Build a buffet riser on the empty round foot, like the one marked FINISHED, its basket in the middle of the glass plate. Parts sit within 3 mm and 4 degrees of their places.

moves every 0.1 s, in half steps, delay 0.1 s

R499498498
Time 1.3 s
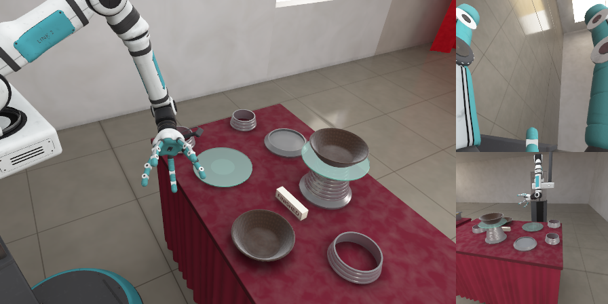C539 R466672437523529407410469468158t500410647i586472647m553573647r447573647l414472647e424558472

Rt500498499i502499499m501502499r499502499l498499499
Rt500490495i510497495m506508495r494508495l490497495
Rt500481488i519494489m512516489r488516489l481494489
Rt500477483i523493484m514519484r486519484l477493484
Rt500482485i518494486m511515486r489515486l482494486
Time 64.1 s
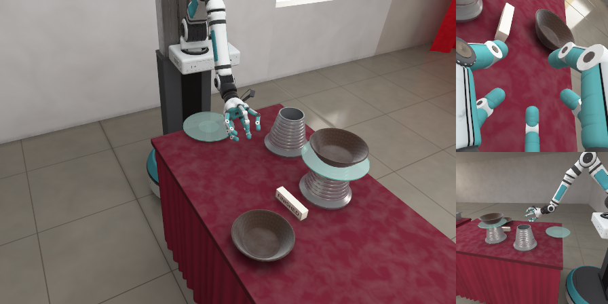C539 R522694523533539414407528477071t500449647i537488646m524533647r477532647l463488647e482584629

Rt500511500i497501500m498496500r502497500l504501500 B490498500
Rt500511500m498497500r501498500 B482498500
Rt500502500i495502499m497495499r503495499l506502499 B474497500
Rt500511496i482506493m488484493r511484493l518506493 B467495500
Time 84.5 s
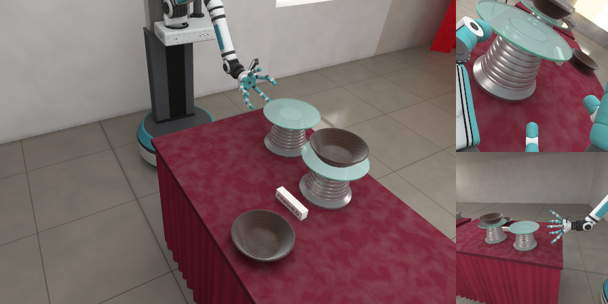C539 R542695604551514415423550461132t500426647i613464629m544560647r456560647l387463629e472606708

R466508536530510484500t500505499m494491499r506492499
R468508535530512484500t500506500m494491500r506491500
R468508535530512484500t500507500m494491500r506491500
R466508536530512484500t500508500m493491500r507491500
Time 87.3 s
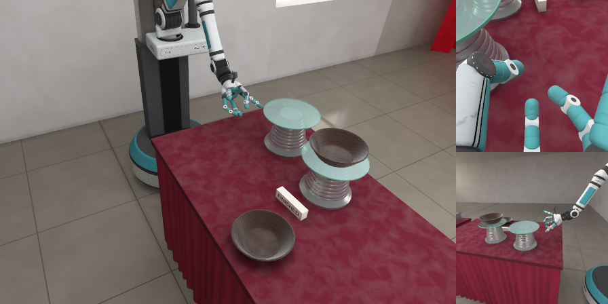C539 R521702564541543419436577508040t500472647i612464629m517523646r483523646l387464629e461590664

B554467500
B554467500
B554468500
B553468500
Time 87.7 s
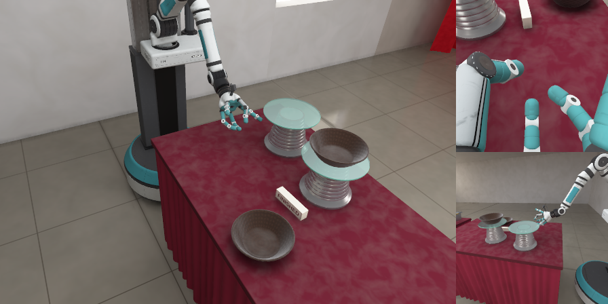C539 R519701540541543419436577508040t500472647i612464629m517523646r483523646l387464629e459590636

B551469500
B548471500
B545473500
B542474500
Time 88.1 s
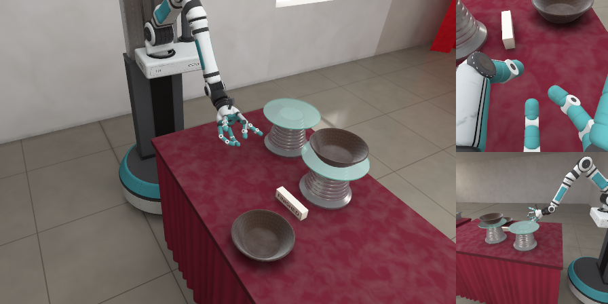C539 R517701512541543419436577508040t500472647i612464629m517523646r483523646l387464629e458590611

B539476500
B534480500
B529483500
B524486500
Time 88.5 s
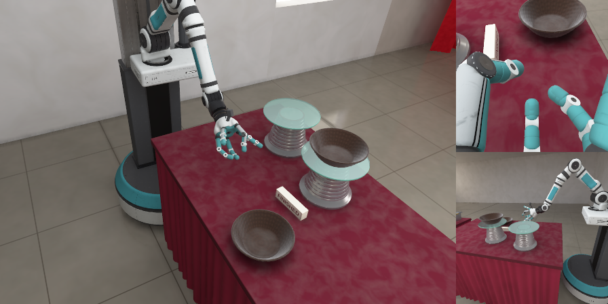C539 R516702497541543419436577508040t500472647i612464629m517523646r483523646l387464629e456590593

B519489500
B513492500
B507495500
hold
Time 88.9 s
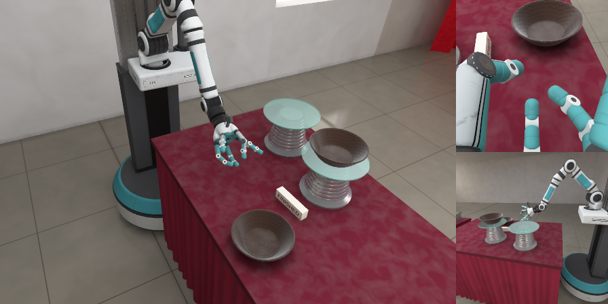C539 R515701489541543419436577508040t500472647i612464629m517523646r483523646l387464629e456590586

hold
hold
hold
hold
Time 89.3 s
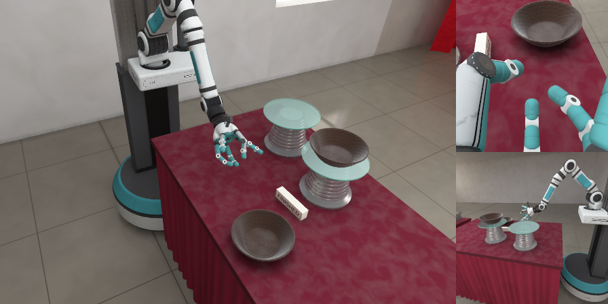C539 R515701490541543419436577508040t500472647i612464629m517523646r483523646l387464629e456590586

hold
hold
R507498481505506497500
R515500460512514497500
R520502449516520492500
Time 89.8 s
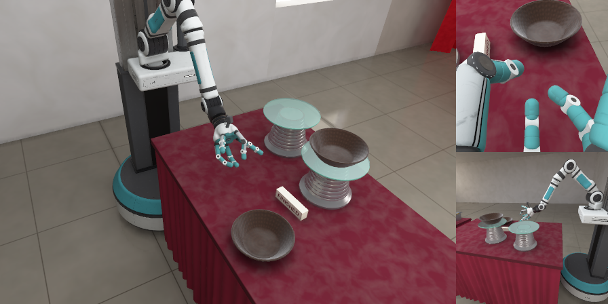C539 R517702485537546419438577515041t500472647i612464629m517523646r483523646l387464629e457591585

R521502446519522489500
R521500451521520488500
R517498457521518488500
R513500465517518490500
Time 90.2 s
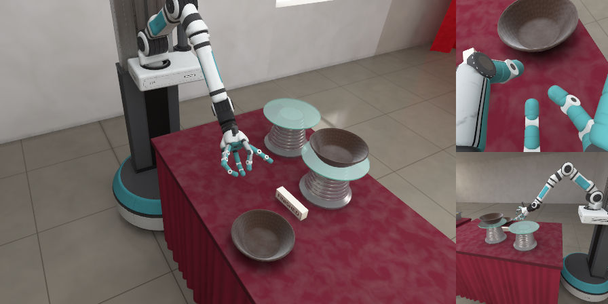C539 R521703475530554421447578533041t500472647i612464629m517523646r483523646l387464629e460596581

R511500471514516491500
R508498474512512492500
R505498478510512493500
R506500480510512493500
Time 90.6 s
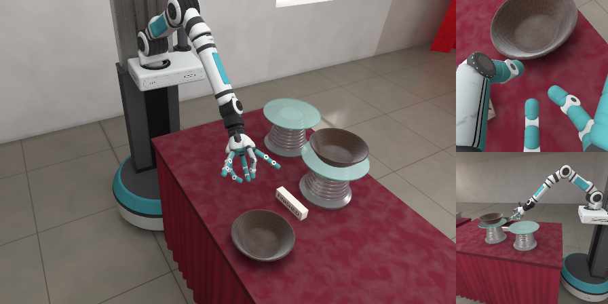C539 R524703469525560424456577547041t500472647i612464629m517523646r483523646l387464629e461600579

R507498481508510494500
R505498482508510494500
R505498482508510494500
R506500480508510494500
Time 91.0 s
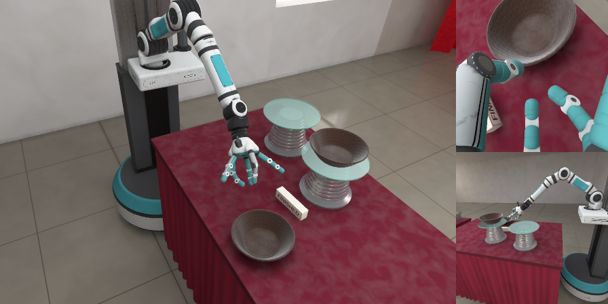C539 R526703464522564427464575555041t500472647i612464629m517523646r483523646l387464629e463604577

R506500480508512494500
R508500479508512494500
R509504476510512493500
R510510469510516493500
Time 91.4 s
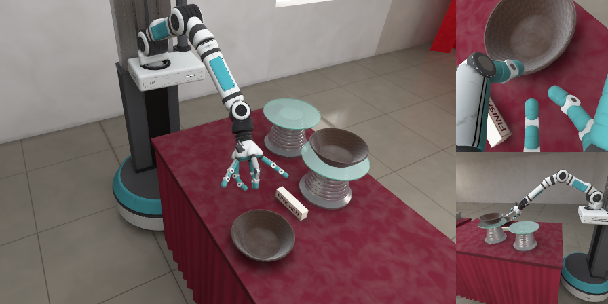C539 R528705459518569430473572564041t500472647i612464629m517523646r483523646l387464629e465610574

R513516465512518492500
R511526475512516492500
R505528487508514494500
R502516495505508497500
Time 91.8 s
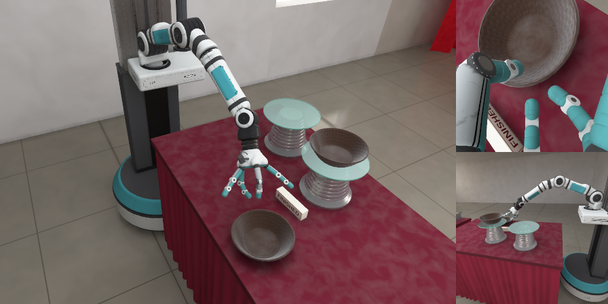C539 R530710453513574434484568572041t500472647i612464629m517523646r483523646l387464629e468621569

R500502500
hold
hold
R497520499499500498500t500502500m499499500r501499500
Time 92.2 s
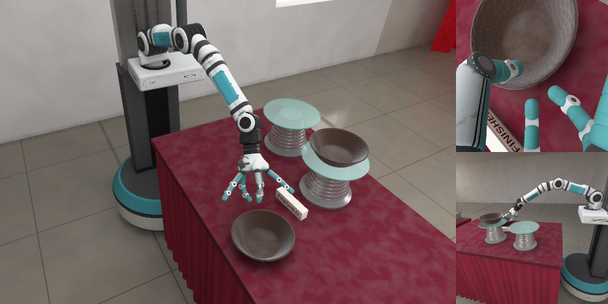C539 R531711453512575435486567573041t500472647i612464629m517523646r483523646l387464629e468622569

R497542499t500505500m498497500r502497500
R498554490t500505500
R502550479t500505500m497497500r503496500
R502542477t500505500m497497500
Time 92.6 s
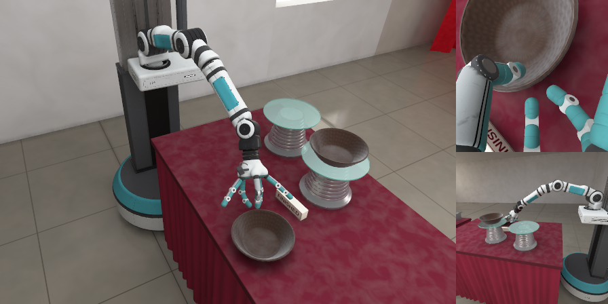C539 R531722450513575435486567573032t500477647i612464629m515520646r485520646l387464629e469631566

R502528479t500505500m497496500r503496500
R499512487497500499500t500505500m498496500r503496500
R498502496t500505500m498496500r503496500
Rt500505500m497496500r503496500
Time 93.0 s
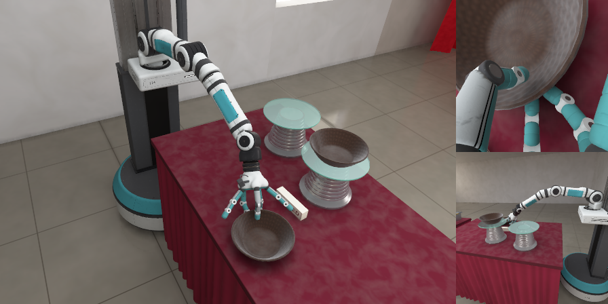C539 R532726447513574434486567573021t500483647i612464629m512516647r489516647l387464629e469638565

Rt500505500m497496500r503496500
Rt500505500m497496500r503496500
Rt500505500m497496500r503496500
Rt500506500m497496500r503496500
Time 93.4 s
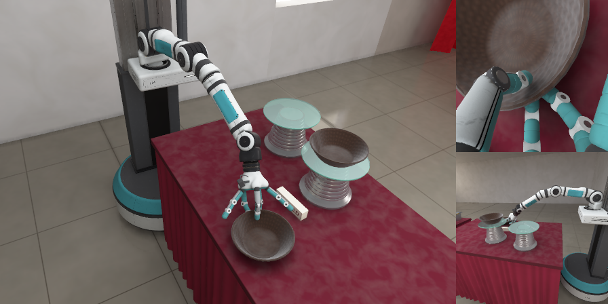C539 R532726447513574434486567573011t500489647i612464629m509512647r491512647l387464629e470638565

Rt500506500m497496500r503496500
Rt500501499m497495499r503495499
Rm497496500r501499499
Rt500515491i498501502m493491493r507490493l502500502
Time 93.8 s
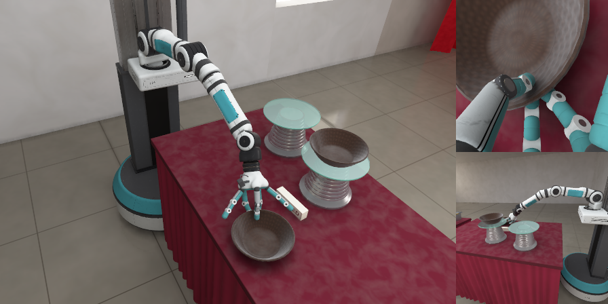C539 R532726447513574434486567573005t500491648i612464629m507509648r493509648l387464629e470638565

Rt500527482i495502505m487483485r513483485l506502505
Rt500534473i494502505m483478477r518477478
Rt500532474i494502505l506502505
Rt500531475i494502505l506502505
